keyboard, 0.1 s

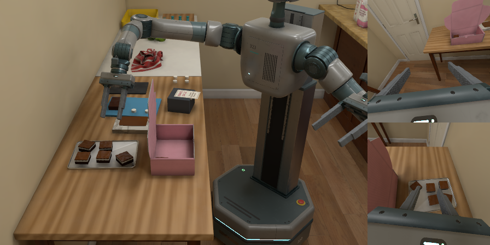R -285 724 1287, -15 77 -62, -97 0 24, 57. L 467 660 1048, -80 50 -32, -28 15 95, 128. Base. Camera 1708, 0 51 86, 100 1 0

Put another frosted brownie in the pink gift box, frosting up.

R> a6 f12 s10 q3 z3
